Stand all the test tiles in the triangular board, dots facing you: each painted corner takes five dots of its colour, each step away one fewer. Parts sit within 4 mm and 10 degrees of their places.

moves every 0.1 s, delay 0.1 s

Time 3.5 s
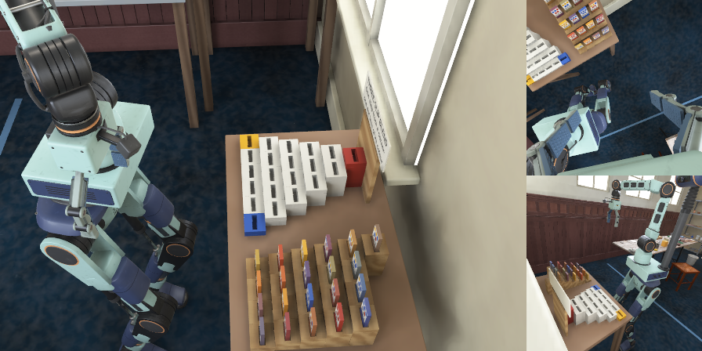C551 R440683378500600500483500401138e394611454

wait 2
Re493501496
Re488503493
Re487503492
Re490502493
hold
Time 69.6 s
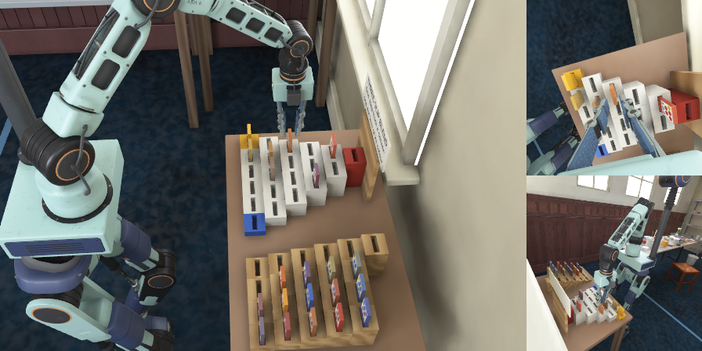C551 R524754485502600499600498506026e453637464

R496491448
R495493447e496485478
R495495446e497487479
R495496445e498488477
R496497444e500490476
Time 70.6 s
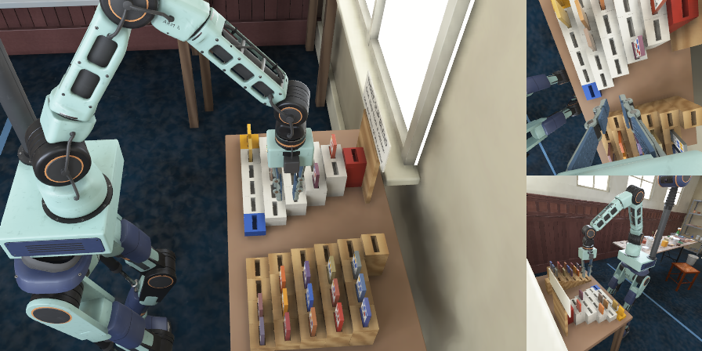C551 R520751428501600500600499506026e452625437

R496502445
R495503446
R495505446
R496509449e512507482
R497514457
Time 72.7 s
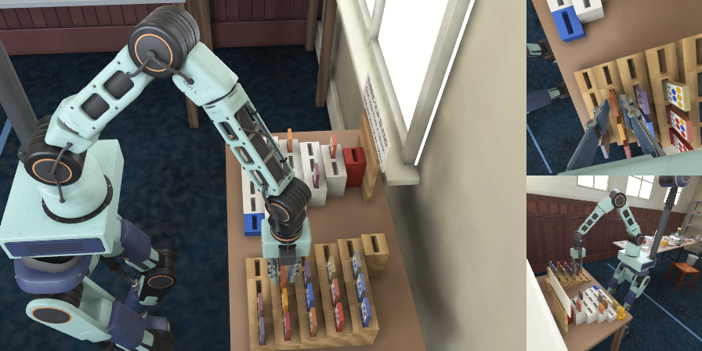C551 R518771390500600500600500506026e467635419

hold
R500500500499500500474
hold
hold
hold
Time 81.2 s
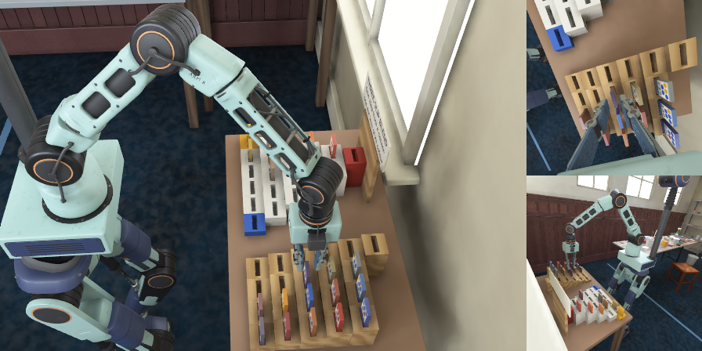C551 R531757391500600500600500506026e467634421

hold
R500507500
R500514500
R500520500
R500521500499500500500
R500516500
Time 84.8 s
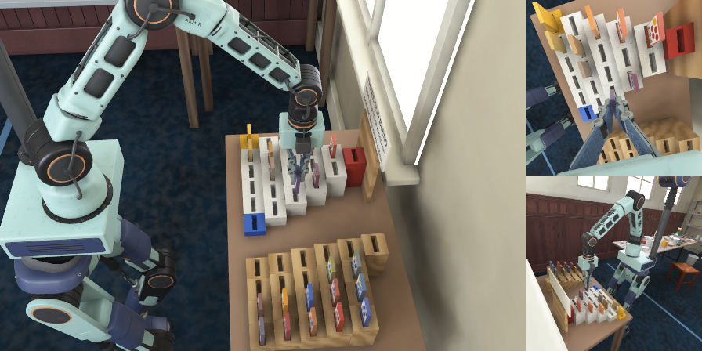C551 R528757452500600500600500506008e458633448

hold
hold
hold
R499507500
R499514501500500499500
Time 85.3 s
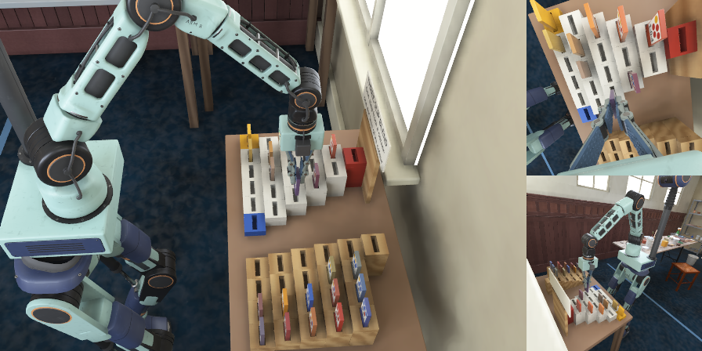C551 R527760452500600500600500506008e459633448

R500518501
R500517500
R500515499
R500511499
R500505500
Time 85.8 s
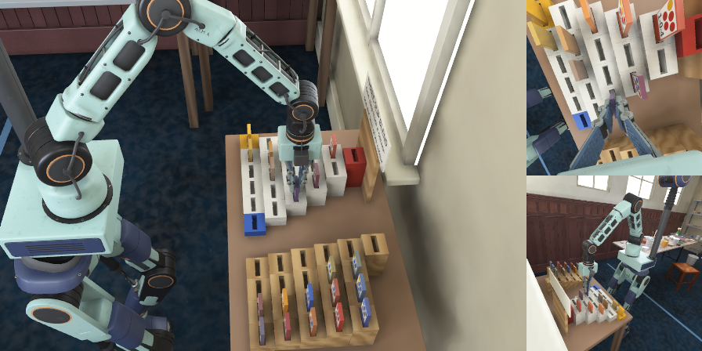C551 R528767452501600500600499506008e462637449

hold
hold
R500501500500500500518
hold
hold
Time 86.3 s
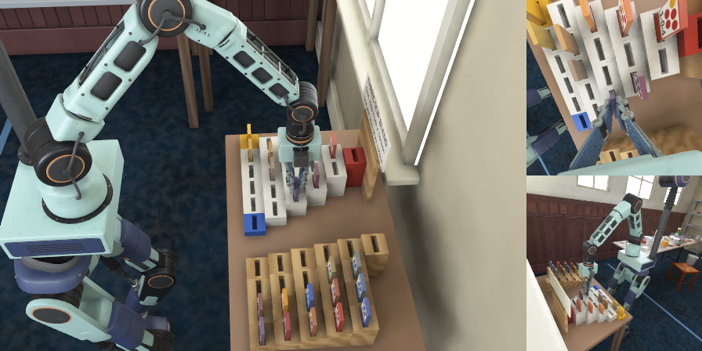C551 R528767452501600500600499506019e463637450

hold
hold
hold
R500496500
R500490500
R500481499
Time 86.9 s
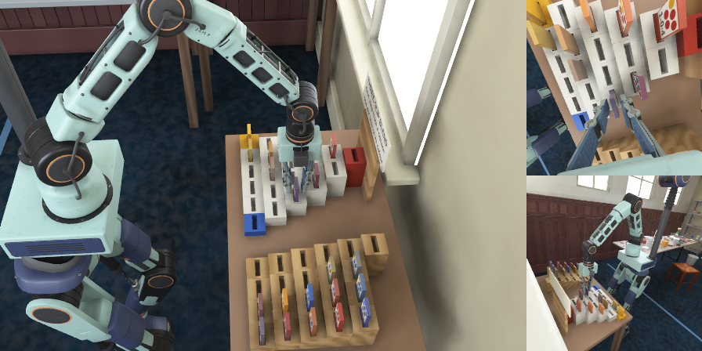C551 R527764452501600500600499506026e462636449

R501472498
R503470489
R507474473
R511481460e501495484
R513485453e506499483
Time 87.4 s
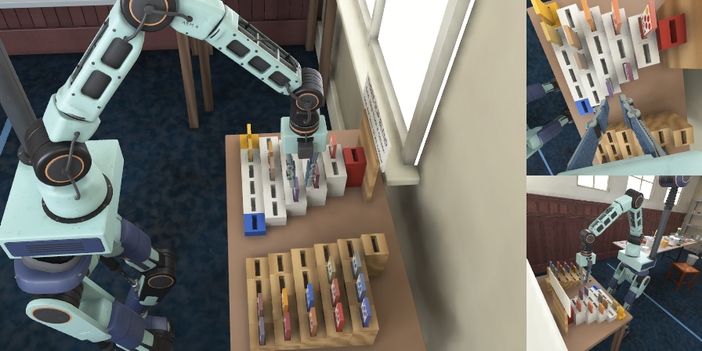C551 R530752441501600500600499506026e458630443

R514488451
R513491449
R513493449500500501500
R514494449
R514497449
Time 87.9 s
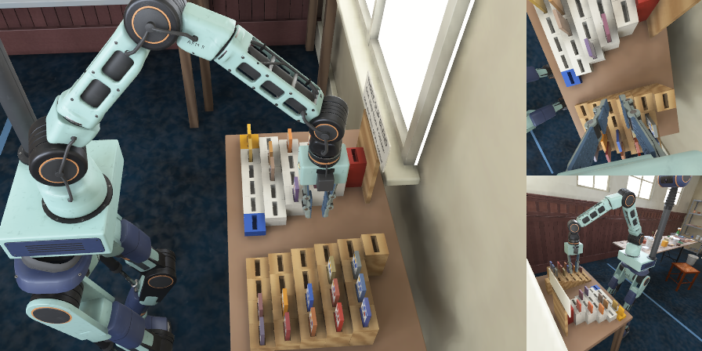C551 R538746414500600500600500506026e464632431

R514499450e515511480
R512504455e515513482
R510510465e514514484
R506514478e511512489
R503514490e508508495
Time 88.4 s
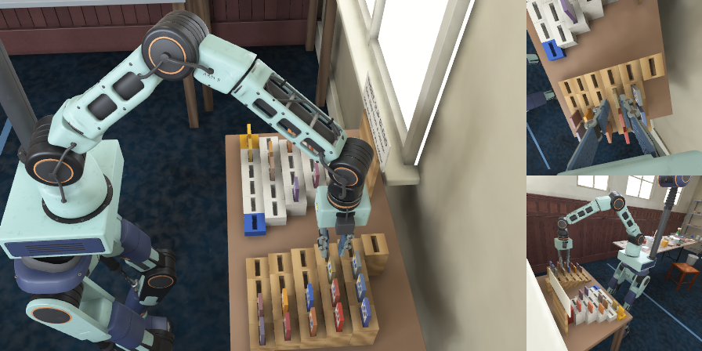C551 R544751392500600500600500506026e472639421

R501511498e504504500
R500506500
R500502500
hold
hold
R500507501
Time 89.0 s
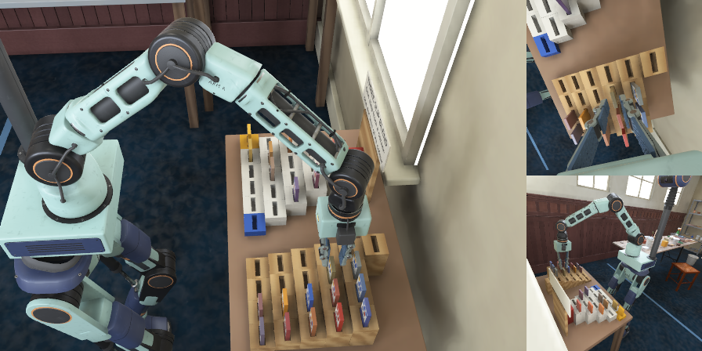C551 R544753392500600500600500506026e473640421

R500515501
R500521500499500500500
R500522499
R499516500
R500509500
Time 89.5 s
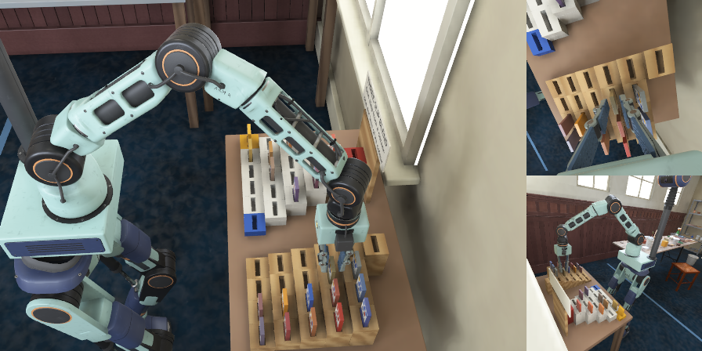C551 R544762392500600499600500506026e476644421

hold
hold
R500500500500500500474
hold
hold
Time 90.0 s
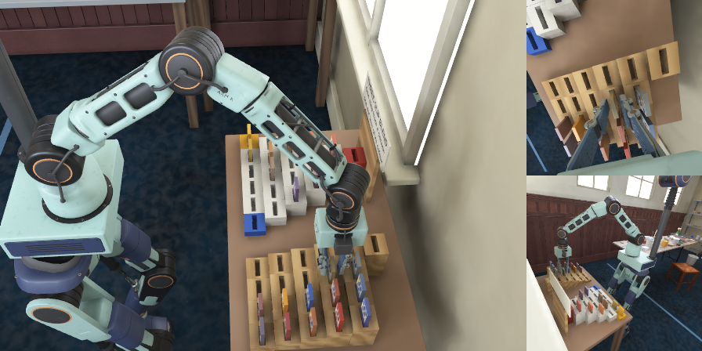C551 R544763392500600499600500506021e476645421

hold
hold
hold
R500499500
R500493500
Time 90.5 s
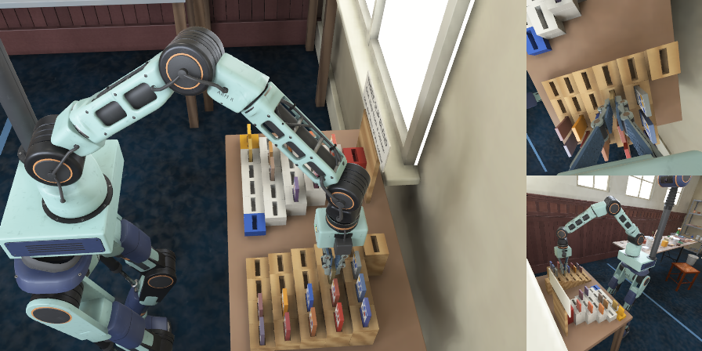C551 R544763392500600499600500506008e476645421

R500484500
R500473500
R498466502
R493470512
R487479525e483483516
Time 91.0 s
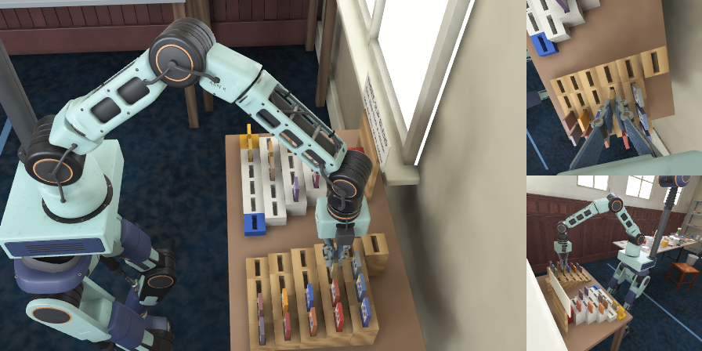C551 R544751392501600499600499506008e470638422

R481489538e481482522
R477496547e479482522
R475500549e478484521
R475502548e480487519
R475503549501500501500e481489519
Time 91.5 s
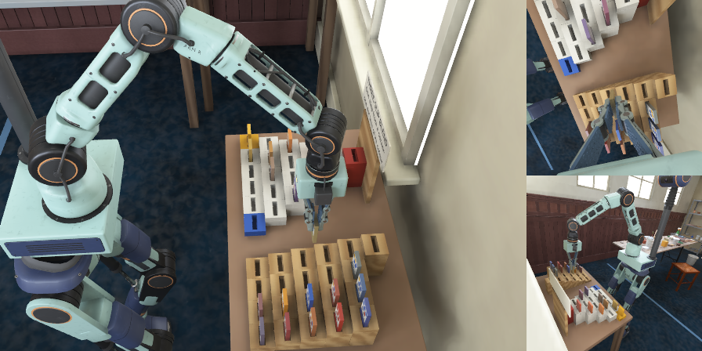C551 R532747415501600499600499506008e458628434

R475504549
R476505548
R475506548
R475507548
R475507549
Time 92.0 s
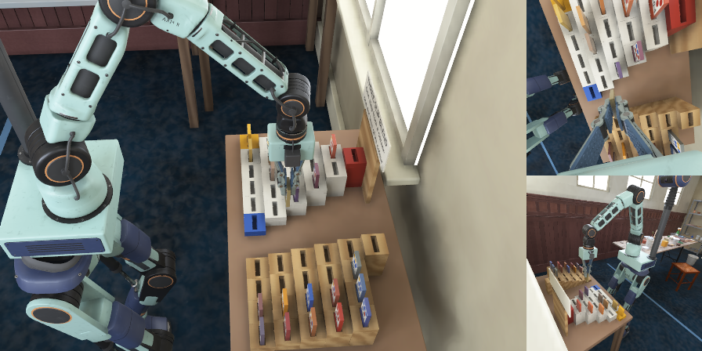C551 R518750442500600499600500506008e448624443

R476508548
R476510547e489501519
R476512546e490503521
R477514545e493504520
R480518539e498507519
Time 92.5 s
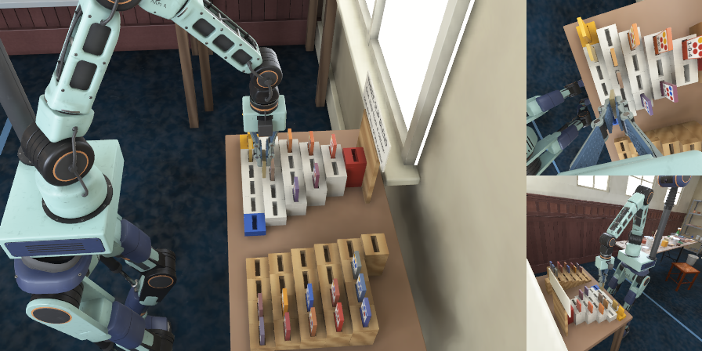C551 R505755468500600499600500506008e442625453

R486521528e503509517
R493519515e506509511
R497515506e507507506
R500509501e505504502
R500504499501500500500e503502500
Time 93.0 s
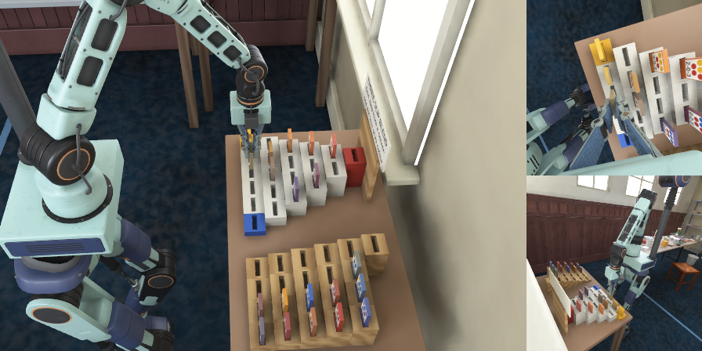C551 R499765478500600499600500506008e445629459

Re501501500
hold
hold
R500507500
R500514500500500499500
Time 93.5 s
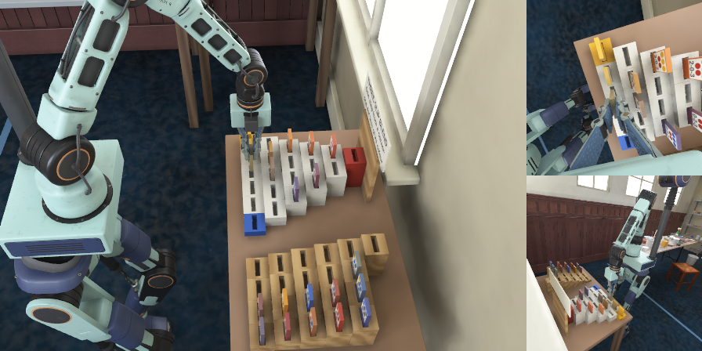C551 R499766478500600500600500506008e445629460

R500517500
R499517500
R499514500
R500511499
R500505499
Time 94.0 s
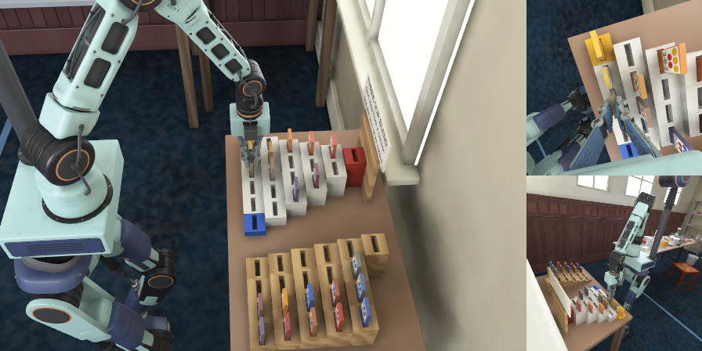C551 R499775478501600500600499506008e449633462

R500502500
hold
hold
R500500500500500500518
hold
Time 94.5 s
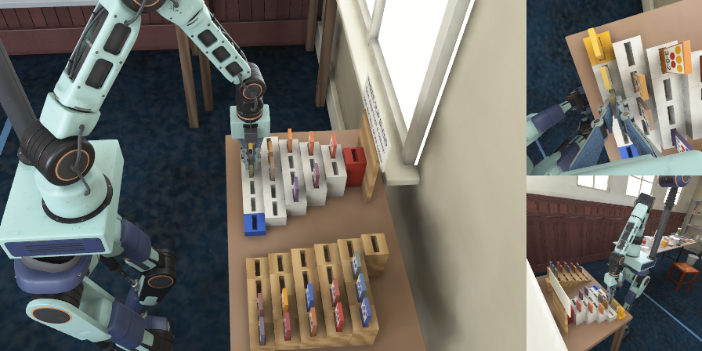C551 R499775478501600500600499506009e450634462

hold
hold
hold
hold
R500496500
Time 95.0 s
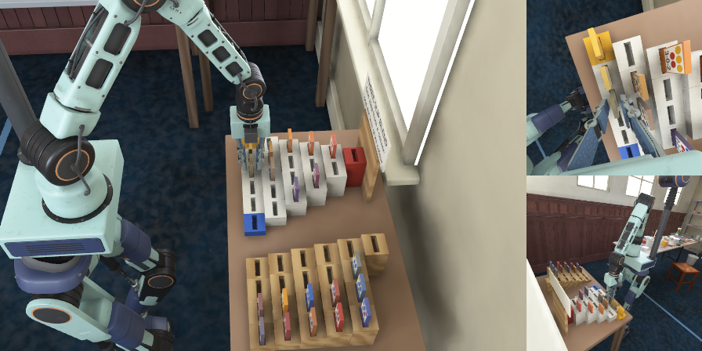C551 R499775478501600500600499506026e450634462

R500490500
R501481499
R502472496
R509469487
R518474473
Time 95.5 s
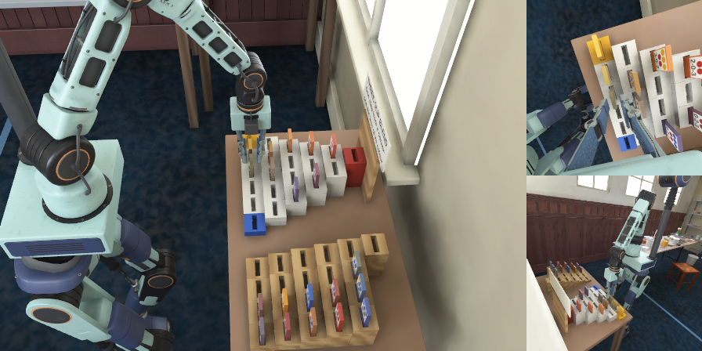C551 R501764475501600500600499506026e445628457

R526480462e505494482
R529483458e508497482
R529485457e511499482
R531486454e513501482
R531487455e515503483
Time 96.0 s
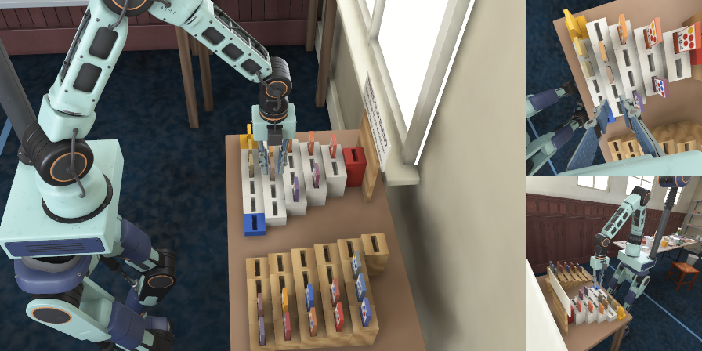C551 R516754453501600500600499506026e450626447

R530488456e515505483
R531488455e516506483
R530489455e518508483
R531490454e519510483
R531490455500500500500e520512483
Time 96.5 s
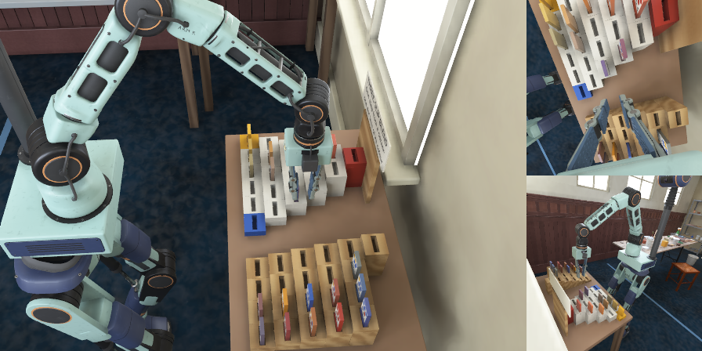C551 R533748428500600500600500506026e460630437

R530490456
R531491454
R531493454
R530496455
R528500458
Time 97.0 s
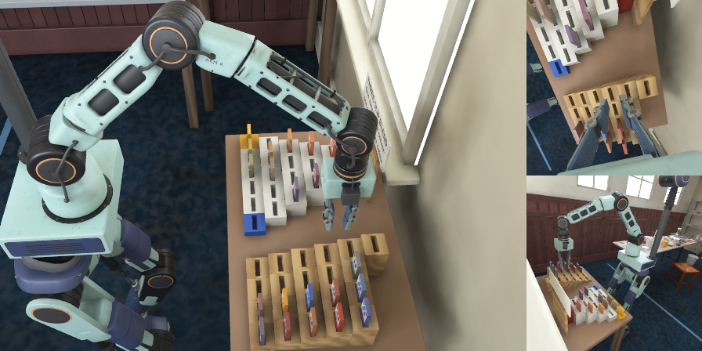C551 R552743401499600500600501506026e472640426

R525505463
R517511475
R508514489
R502512498
R500507500
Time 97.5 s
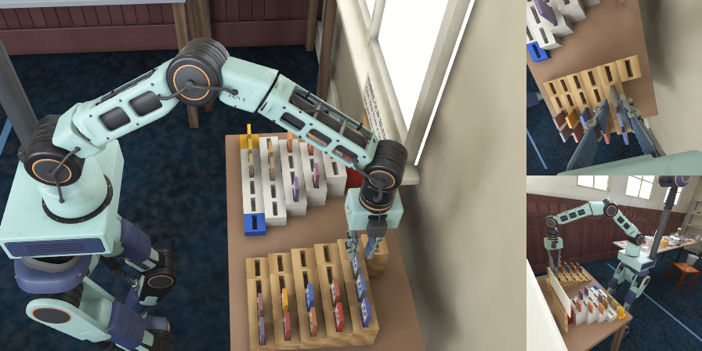C551 R558749392499600500600501507026e479649419

hold
R500500501
hold
R500500500
hold
R500504500
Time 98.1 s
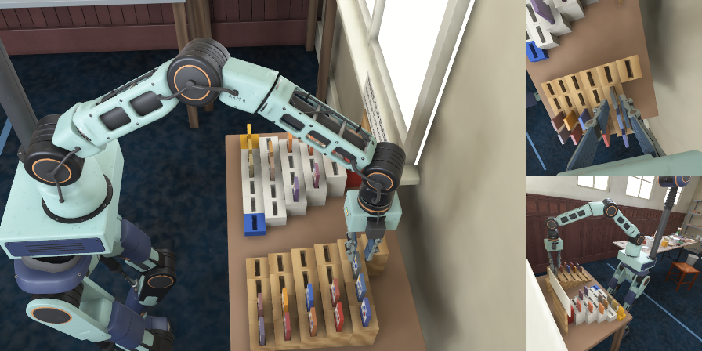C551 R558749393500600500600500506026e479649419

R500510500
R500517500499500500500e505507504
R500521500e506509505
R499520501
R500512500
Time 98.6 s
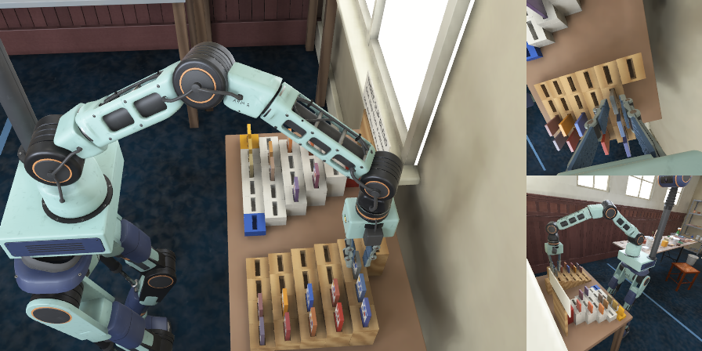C551 R558758393500600499600500506026e482652420

R500505500
R500502501
hold
hold
R500500500500500500474
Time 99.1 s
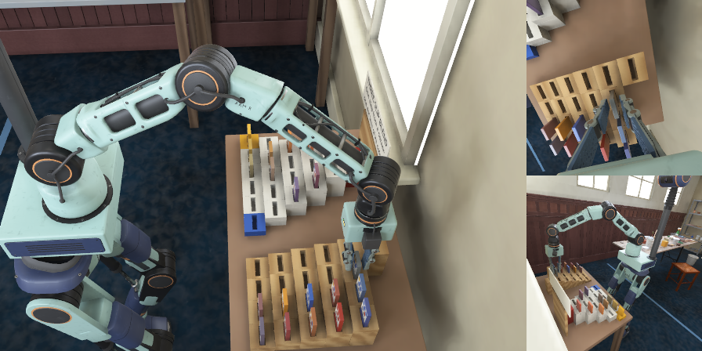C551 R558759393500600499600500506026e482653420

hold
hold
hold
hold
hold
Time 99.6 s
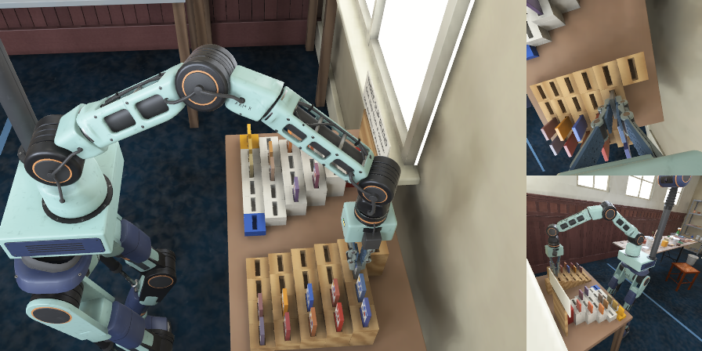C551 R558759393500600499600500506008e482653420

R500496500
R500490500
R500480500
R500469500
R496467505
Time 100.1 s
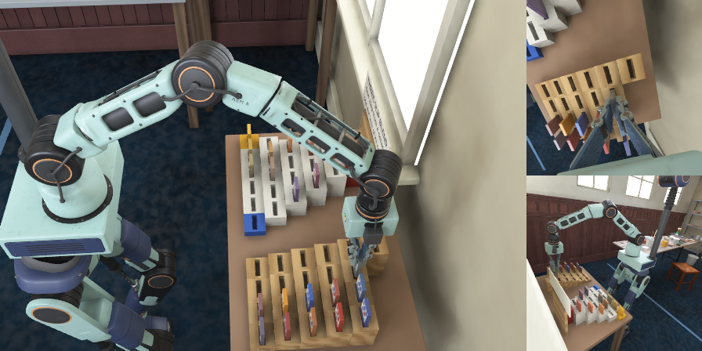C551 R558749393500600499600500506008e480649420

R489474514
R480486525
R472494535
R468500540e477476524
R467503542e476479523
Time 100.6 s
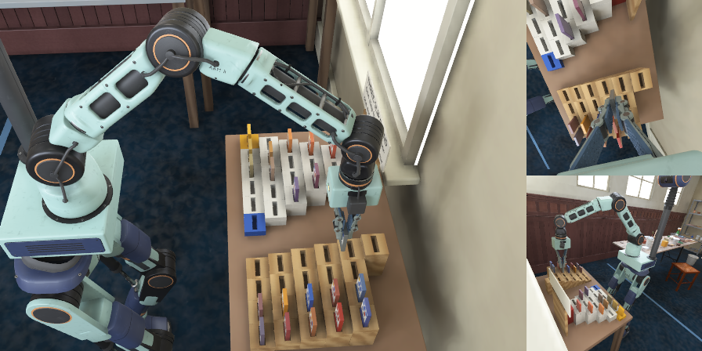C551 R546744407501600499600499506008e468636429

R467505541e477482519
R467506542e477484517
R467507542e479486516
R467508542e479487515
R467508541e480489514
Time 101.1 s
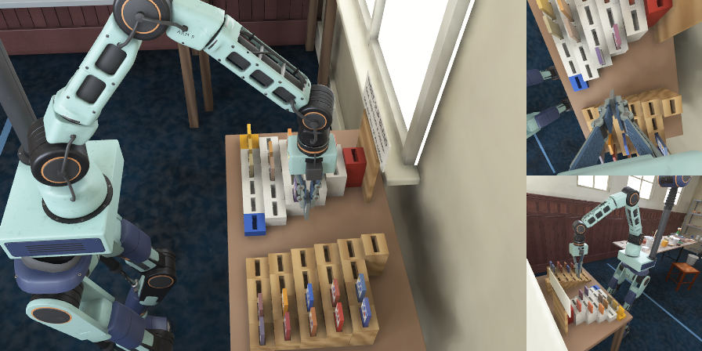C551 R528747430501600499600499506008e455627438

R467509541501500501500e481491514
R468510541
R468511540
R467513540
R468516540
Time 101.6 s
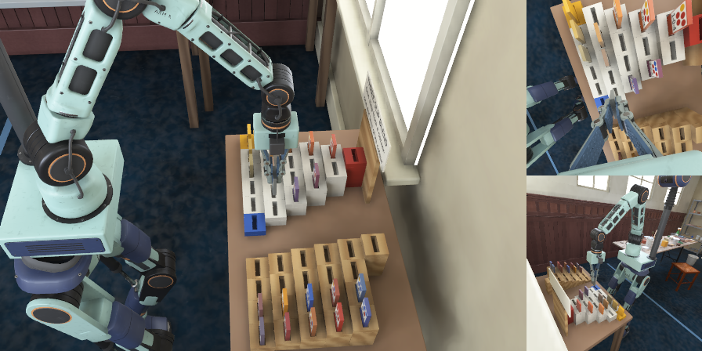C551 R510753452500600500600500506008e445623445

R473518535
R479521526
R487520515
R494517507
R499512502
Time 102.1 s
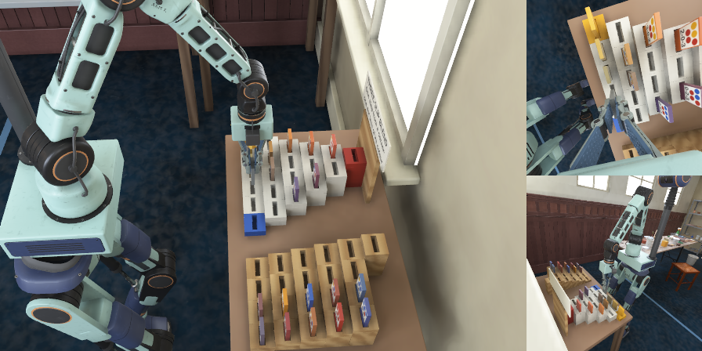C551 R500764464500600500600500506008e445626452

R501506500
hold
R500500500
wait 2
R500507500
R500514500
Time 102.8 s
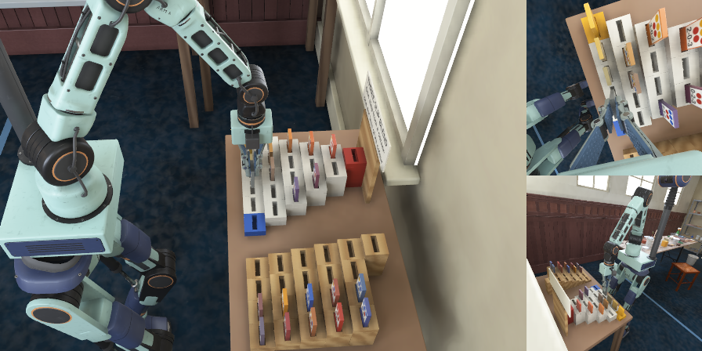C551 R500766464500600500600500506008e447627452

R500517500
R500517500e508509509
R499514500e507508508
R500511500e506506504
R500506500e503503501
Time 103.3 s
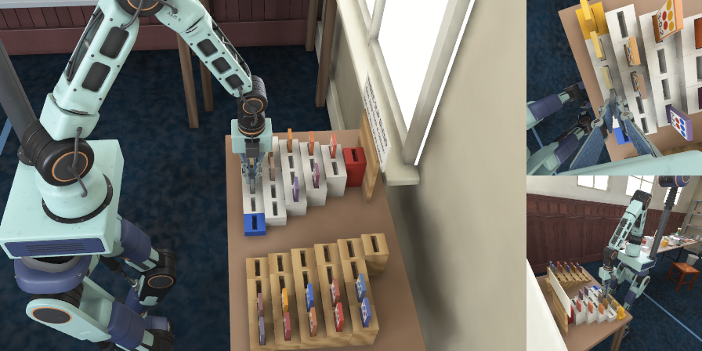C551 R500774464500600500600500506008e452631456

Re501501500
R500500500
hold
R500500499500500500518
hold
R500500500
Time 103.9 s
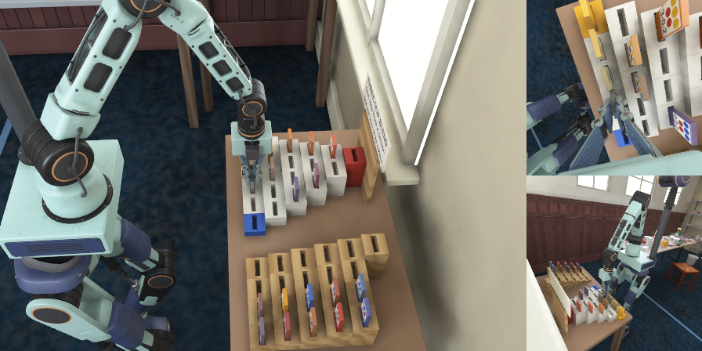C551 R500775464500600500600500506012e452632455

hold
R500499500
R500493500
R500486500
R500476498
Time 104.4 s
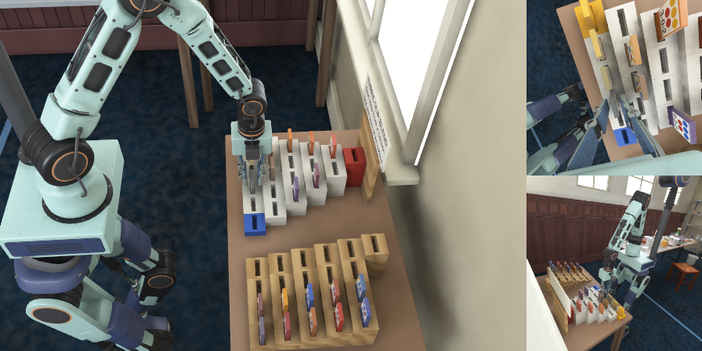C551 R500773464500600500600500506026e450630455

R500471493
R501474478
R502482463
R502488453
R502491448
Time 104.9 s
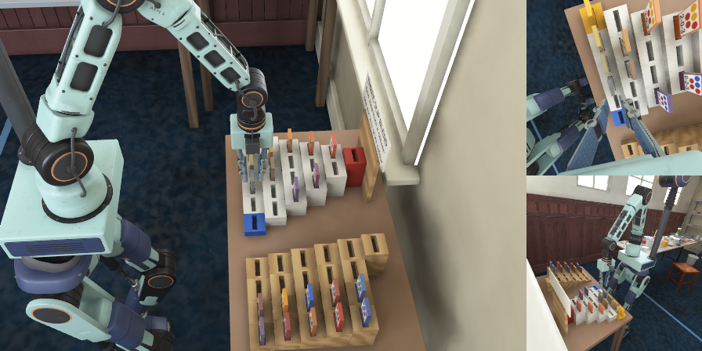C551 R501761452500600500600500506026e445622444

R502493446
R503494447e502497481
R502496446
R502497447
R503497446
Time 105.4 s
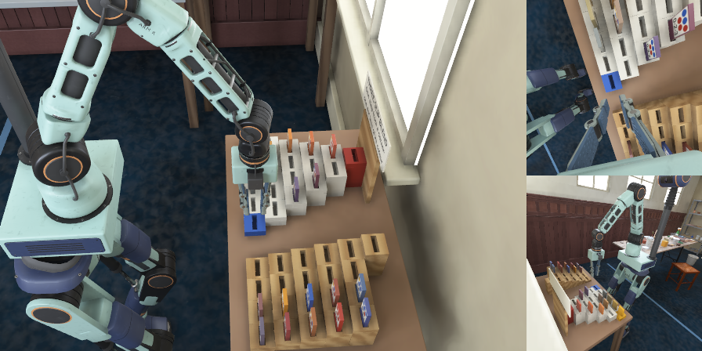C551 R502758423500600501600500506026e446620431

R503497446
R503499447
R503500446
R503502447e513507481
R502505448e515509481
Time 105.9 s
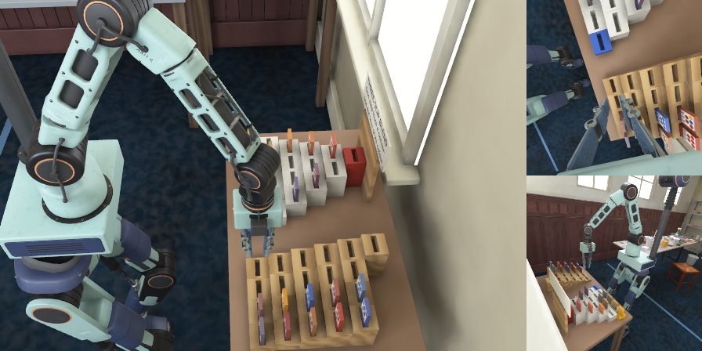C551 R504757393500600501600500506026e452623419

R502511456e516511481
R502515467e515512482
R501516481e512510488
R501514494e508507495
R500509500e505504499
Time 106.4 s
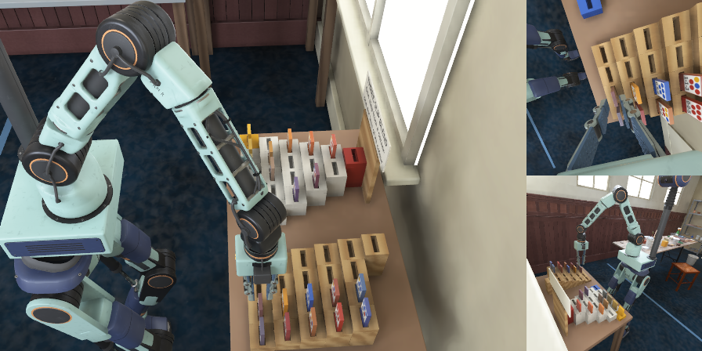C551 R505763375499600500600501506026e459628411

R500504500e502501500
Re500500501
hold
R500500501
hold
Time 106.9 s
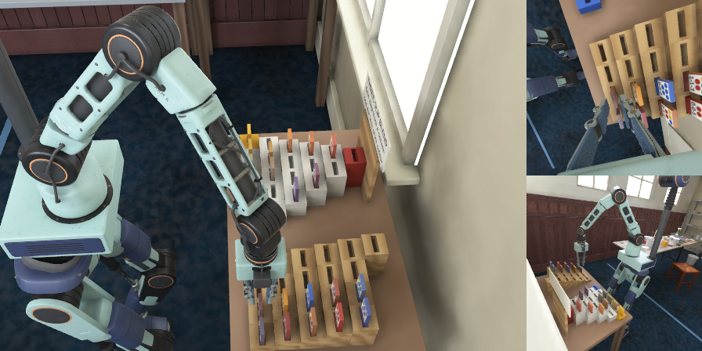C551 R505765375500600500600500506026e460629412

R500501500
R500507500
R500514500
R500519500
R500520500
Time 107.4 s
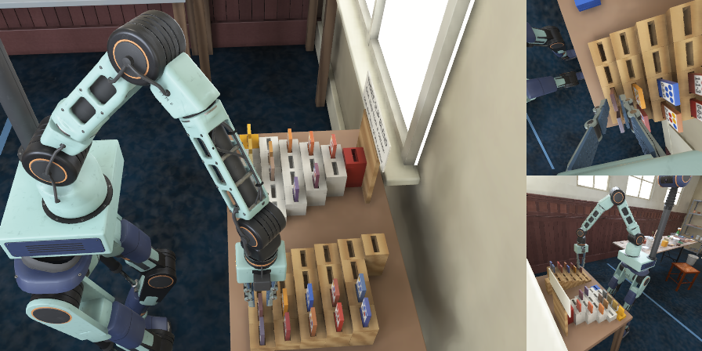C551 R505772375499600500600501506026e463631410

R500515500
R500509500
hold
hold
hold
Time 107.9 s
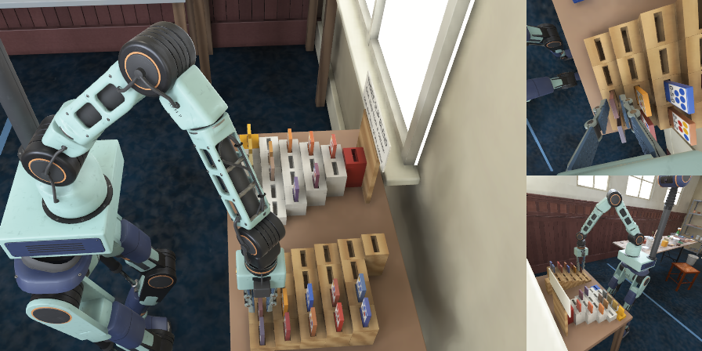C551 R505775375500600500600500506026e465634409

R500500500500500500474
hold
hold
hold
hold
hold
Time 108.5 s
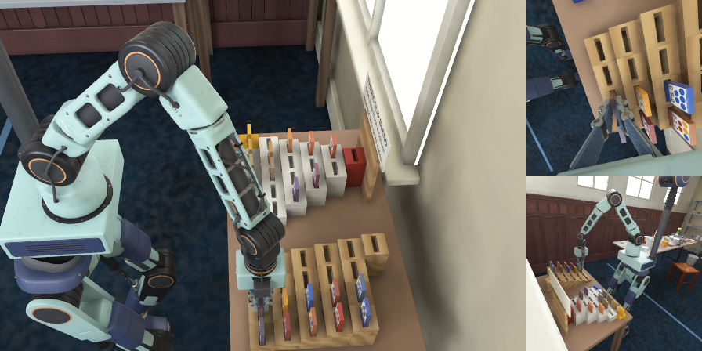C551 R505775375500600500600500506008e465634409

R500496500
R500489500
R500479500
R500467500
R502463508
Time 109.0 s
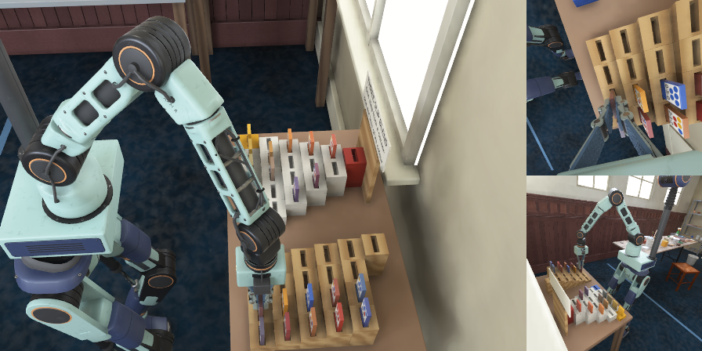C551 R505766375500600500600500506008e460629411

R505467521e482484521
R509473534e485487525
R511478543e486490525
R512482548
R513484550
